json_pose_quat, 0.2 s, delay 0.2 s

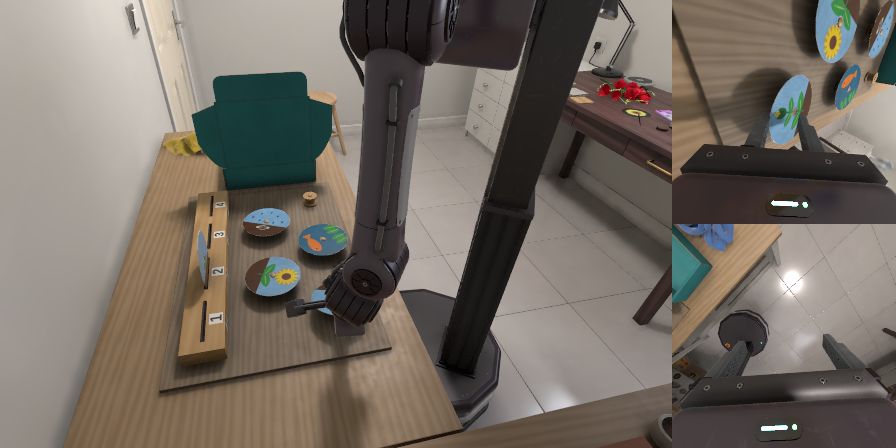R 389 -474 400, 0 0 -100, 0 -100 0, 110. L 149 456 63, 29 -54 -79, 38 -70 61, 40. Base. Camera -32 921 637, 31 -73 -60, -92 -39 0
{"right": {"position": [0.389, -0.474, 0.400], "rotation": [0.000, -1.000, 0.000, 0.001], "gripper": 0.110}, "left": {"position": [0.149, 0.456, 0.063], "rotation": [0.315, 0.917, 0.231, 0.077], "gripper": 0.040}, "base": [0.000, 0.000, 0.000]}

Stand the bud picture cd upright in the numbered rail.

{"right": {"rotation": [0.001, -1.000, 0.000, 0.000]}, "left": {"position": [0.160, 0.436, 0.098]}}
